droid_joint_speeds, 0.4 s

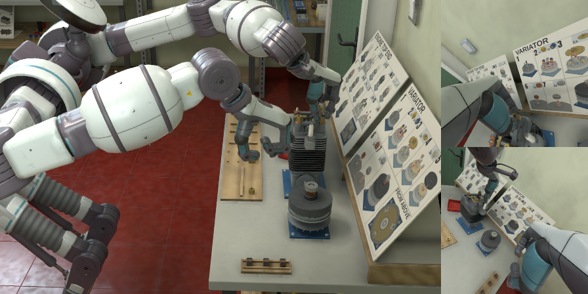R joints -5 104 61 98 103 -70 1, 719 -490 286, 0 0 -100, 94 34 0, 9, tips 24 37 133, 26 79 135, 9 54 93. L joints 145 -2 -95 64 69 -99 96, 881 -175 244, 5 3 -100, -82 -57 -5, 2, tips 21 -41 153, 25 -72 155, 9 -56 86. Torso joints 272. Base. Camera 686 -1513 896, -5 87 -49, 100 5 -1

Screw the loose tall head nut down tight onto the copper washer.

[0.00, 0.00, 0.00, 0.00, 0.00, 0.00, 0.00, 0.92, 0.000, 0.000, 0.000, 0.000, 0.000, 0.000, 0.000, 0.000, 0.000, 0.00, 0.00, 0.00, 0.00, 0.00, 0.00, 0.00, 1.00, -0.010, -0.010, 0.000, 0.010, 0.007, -0.002, 0.000, 0.000, 0.000, 0.000, 0.000, 0.000, 0.000]
